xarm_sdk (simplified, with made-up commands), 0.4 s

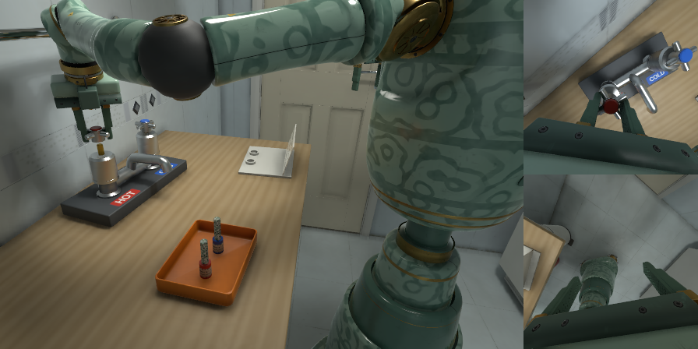R 414 -232 203, 0 0 -100, 0 -100 0, 110. L 440 604 173, 20 -3 -98, -15 -99 0, 34. Base. Camera -266 698 409, 72 -53 -45, -58 -81 3
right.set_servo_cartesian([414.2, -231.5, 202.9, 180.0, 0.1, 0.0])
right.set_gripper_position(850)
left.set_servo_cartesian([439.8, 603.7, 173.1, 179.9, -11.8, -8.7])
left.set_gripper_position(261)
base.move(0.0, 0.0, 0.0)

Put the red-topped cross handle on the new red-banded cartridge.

right.set_servo_cartesian([414.1, -231.6, 203.0, 180.0, 0.1, 0.0])
left.set_servo_cartesian([438.8, 603.8, 162.0, 179.9, -11.8, -8.7])
left.set_gripper_position(186)
